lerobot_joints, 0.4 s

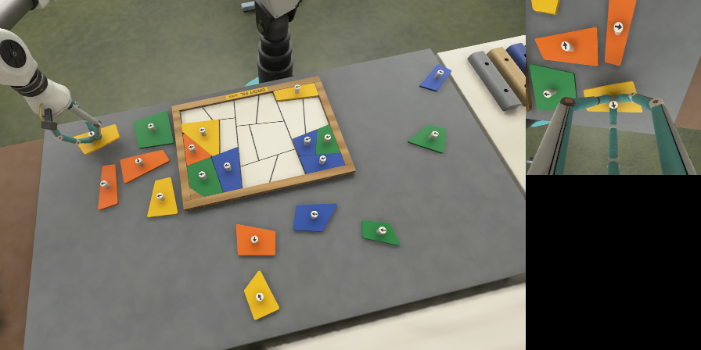R joints 93 129 -77 86 -87 98 -87, 139 -736 57, 0 0 -100, -70 -71 0, 10, tips 0 -11 199, 10 6 199, -11 6 199. Torso joints 231. Base. Camera 743 -565 700, -33 20 -92, 58 81 -4
{"j1.pos": 92.8, "j2.pos": 128.6, "j3.pos": -76.7, "j4.pos": 86.4, "j5.pos": -86.9, "j6.pos": 98.5, "j7.pos": -86.7, "grip.pos": 6, "thumb_x.pos": 0.0, "thumb_y.pos": -10.7, "thumb_z.pos": 199.2, "index_x.pos": 9.6, "index_y.pos": 5.9, "index_z.pos": 199.1, "middle_x.pos": -10.6, "middle_y.pos": 6.1, "middle_z.pos": 199.2, "t1.pos": 231.0, "forward.pos": 0.0, "left.pos": 0.0, "turn_left.pos": 0.0}

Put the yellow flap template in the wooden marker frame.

{"j1.pos": 90.4, "j2.pos": 129.4, "j3.pos": -73.6, "j4.pos": 97.5, "j5.pos": -83.9, "j6.pos": 98.7, "j7.pos": -83.5, "grip.pos": 0, "thumb_x.pos": 0.0, "thumb_y.pos": -5.9, "thumb_z.pos": 197.9, "index_x.pos": 2.7, "index_y.pos": 1.9, "index_z.pos": 196.8, "middle_x.pos": -3.7, "middle_y.pos": 2.1, "middle_z.pos": 196.9, "t1.pos": 231.3, "forward.pos": 0.0, "left.pos": 0.1, "turn_left.pos": 0.0}
